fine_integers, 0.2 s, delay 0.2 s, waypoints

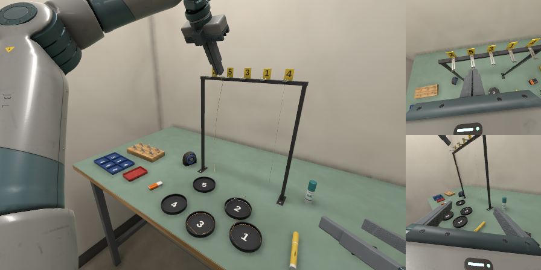R 533 -6 202, 54 83 -17, 76 -56 -32, 128. L 686 431 488, 62 3 -79, 6 -100 1, 2. Head 38 22. Camera 127 59 518, 73 58 -38, 62 -78 0
53330,-578,20179,-18364,-6318,-12859,12800,68590,43105,48846,-29567,-881,-10192,171,6696,3827

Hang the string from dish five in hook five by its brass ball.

53360,-604,20160,-18352,-6319,-12870,12800,71602,43181,48573,-29544,-873,-10205,0,6696,3867
